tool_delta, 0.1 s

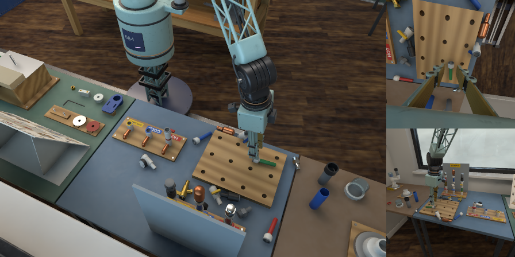R 209 873 564, 15 99 -7, 40 0 92, 40. Base. Camera 977, -2 80 60, 100 2 0

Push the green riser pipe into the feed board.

R502500507499499490500 B500500500
